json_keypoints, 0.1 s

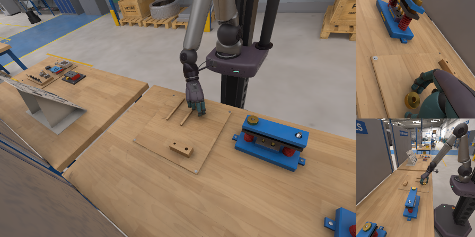R 442 32 15, 0 0 -100, 78 63 0, 46, tips 14 16 124, 24 77 125, 6 77 125, -10 40 66, -21 39 59. Base. Camera 905 339 575, -48 -48 -73, -56 81 -17
{"arm": {"points": [442.1, 32.5, 134.6, 416.2, 11.7, 14.7, 467.1, 53.2, 14.5], "thumb": [14.3, 16.3, 123.9], "index": [24.1, 77.1, 124.9], "middle": [5.9, 77.1, 125.2], "ring": [-9.5, 40.1, 66.1], "little": [-21.1, 38.9, 59.4]}, "base": [0.0, 0.0, 0.000]}

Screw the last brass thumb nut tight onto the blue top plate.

{"arm": {"points": [442.2, 32.9, 134.2, 418.6, 14.1, 14.3, 464.8, 51.8, 14.2], "thumb": [15.3, 20.3, 123.9], "index": [24.1, 73.1, 124.9], "middle": [5.9, 72.0, 125.1], "ring": [-9.6, 40.2, 66.2], "little": [-20.9, 38.8, 59.4]}, "base": [0.2, 0.2, 0.000]}
